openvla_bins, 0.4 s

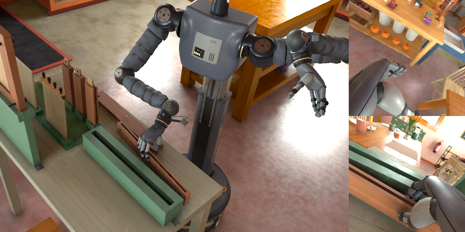R -99 170 1513, -12 94 33, -68 16 -72, 20, tips 17 30 124, 20 65 125, 4 64 125, -12 62 122, -28 63 109. L 420 -38 1156, -44 87 -24, -88 -46 -7, 96, tips 15 12 123, 21 -106 124, 4 -106 125, -13 -107 122, -28 -104 102. Base. Camera 1194, 10 -76 -65

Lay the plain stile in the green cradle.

120 91 85 119 119 132 13 128 128 128 128 128 128 128 128 128 128 128 128 128 128 128 128 128 128 128 128 128 255 128 128 128 128 128 128 128 128 128 128 128 128 128 128 128 128 128 128
